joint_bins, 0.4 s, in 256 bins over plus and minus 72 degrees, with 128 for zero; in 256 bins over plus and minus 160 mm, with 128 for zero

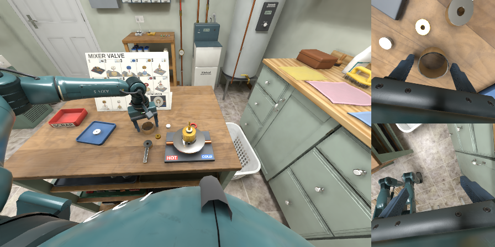R joints 28 103 -7 114 -70 104 -158, 311 -439 256, 0 0 -100, 0 -100 0, 110. L joints 93 49 -109 94 -89 74 -103, 484 263 27, -1 0 -100, -53 85 1, 77. Torso joints 341. Base. Head 10 46. Camera 109 14 470, 69 12 -72, 17 -99 0

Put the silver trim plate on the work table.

128 128 128 128 128 128 128 255 134 126 134 129 138 139 131 179 128 128 128 128 128 128
